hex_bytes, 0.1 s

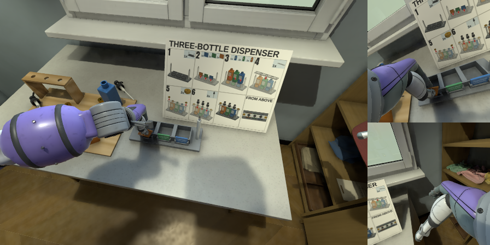R 453 330 241, -43 78 46, 74 0 67, 96, tips 15 -12 123, 21 106 124, 4 106 125, -13 107 122. L -133 494 332, 11 99 1, 3 1 -100, 3, tips 16 -31 125, 17 -54 126, 6 -44 64, -10 -42 57. Base. Head 3 54. Camera 573, 0 81 58, 100 0 0

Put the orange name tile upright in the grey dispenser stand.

8008008008008008000008008008008008008008008008008008008008048007C8800800800E1D7FD7EE8058068267FC8007FD81080080D814800800800800800
